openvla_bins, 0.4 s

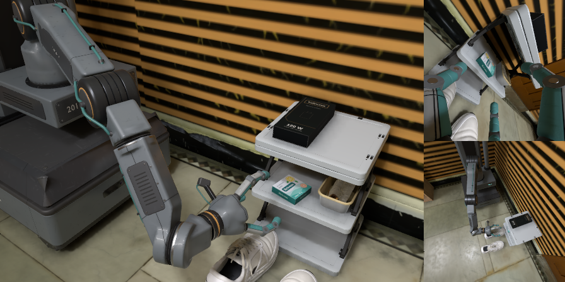R 112 135 853, 72 -23 65, 65 -12 -75, 108, tips 0 -62 147, 53 31 147, -54 31 147. Camera 794, 0 -85 -53

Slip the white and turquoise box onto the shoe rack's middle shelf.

121 130 122 128 128 128 196 128 128 128 128 128 128 129 128 128
